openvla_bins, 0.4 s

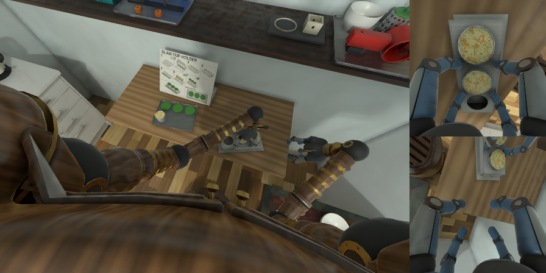R 506 74 872, -23 7 97, 68 -71 21, 84, tips 0 -52 179, 52 0 179, 0 52 178, -52 0 179. L 240 14 1004, 0 43 91, 74 60 -28, 105, tips 0 62 179, 63 0 179, 0 -62 179, -62 0 179. Camera 1822, 0 -43 -90

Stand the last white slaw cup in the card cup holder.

128 128 128 128 128 128 111 128 128 128 128 128 128 128 128 128 128 128 128 97 102 98 128 128 128 137 128 128 128 126 127 128 128 128 128 127 128 128
